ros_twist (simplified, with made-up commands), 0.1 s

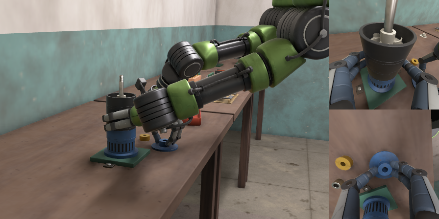R 429 54 26, -4 1 -100, -94 34 4, 25, tips 0 -21 145, 12 21 147, -12 21 147. L 507 172 101, 80 -50 -34, -53 -85 0, 69, tips 0 43 145, 12 -43 146, -12 -43 146. Base. Camera 136 1079 357, 27 -94 -23, -96 -28 2

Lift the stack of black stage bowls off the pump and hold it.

right_twist: {linear: {x: 0.000, y: 0.000, z: 0.000}, angular: {x: 0.00, y: 0.00, z: 0.00}}
right_gripper: {position: 0.031}
right_thumb: {thumb_x: 0.000, thumb_y: -0.017, thumb_z: 0.001}
right_index: {index_x: 0.000, index_y: 0.016, index_z: 0.001}
right_middle: {middle_x: 0.000, middle_y: 0.018, middle_z: 0.001}
left_twist: {linear: {x: 0.000, y: 0.000, z: 0.000}, angular: {x: 0.00, y: 0.00, z: 0.00}}
left_gripper: {position: 0.054}
left_thumb: {thumb_x: 0.000, thumb_y: 0.000, thumb_z: 0.000}
left_index: {index_x: 0.000, index_y: 0.000, index_z: 0.000}
left_middle: {middle_x: 0.000, middle_y: 0.000, middle_z: 0.000}
cmd_vel: {linear: {x: 0.000, y: 0.000}, angular: {z: 0.00}}
